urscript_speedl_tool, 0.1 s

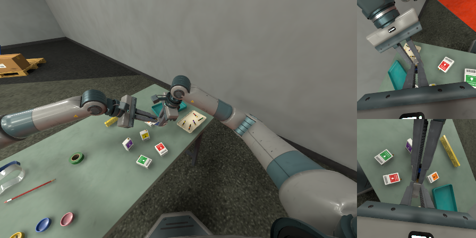R -98 468 439, -41 90 16, -23 -27 93, 21. L -123 429 421, 64 68 36, -2 48 -87, 8. Camera 611, 0 71 70, 100 0 0

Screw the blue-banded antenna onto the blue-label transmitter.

speedl(in_tool([0.000, 0.000, 0.000, 0.00, 0.00, 0.00]), a=5) # right
rq_move(253) # right
speedl(in_tool([0.000, 0.000, 0.000, -0.03, -0.03, 2.10]), a=5) # left
rq_move(255) # left
